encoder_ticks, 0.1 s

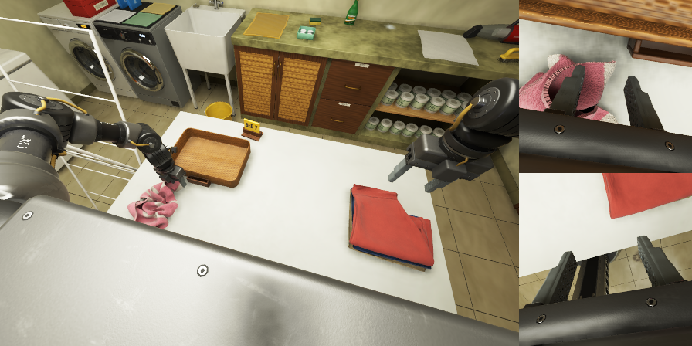R joints 124 40 -119 130 -69 16 1, 421 -270 402, 0 0 -100, -8 -100 0, 70. L joints 71 55 -122 85 -42 -7 -65, 426 479 41, 0 0 -100, -8 -100 0, 46. Torso joints 909. Base. Head 15 58. Camera 117 18 790, 51 14 -85, 26 -97 0
3464,2504,693,3525,1264,2234,2059,70,2859,2674,658,3012,1573,1972,1311,46,909,0,0,2048,2219,2708

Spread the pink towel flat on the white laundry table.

3463,2503,693,3525,1264,2235,2059,70,2842,2665,658,2995,1588,1973,1306,46,909,0,0,2048,2218,2708
